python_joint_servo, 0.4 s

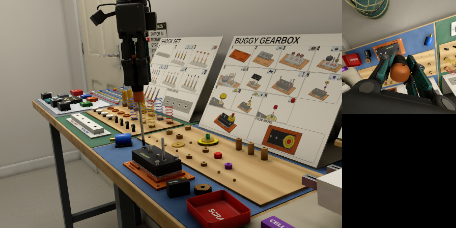R joints 91 30 92 101 -88 -92 124, 730 -12 199, 0 0 -100, 80 61 0, 30. Torso joints 706. Camera 213 -556 291, 73 64 -24, 65 -76 -6
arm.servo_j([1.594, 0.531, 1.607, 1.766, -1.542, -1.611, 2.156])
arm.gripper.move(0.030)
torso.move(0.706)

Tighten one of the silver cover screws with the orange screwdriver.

arm.servo_j([1.588, 0.534, 1.620, 1.772, -1.547, -1.618, 1.502])
arm.gripper.move(0.021)
torso.move(0.708)
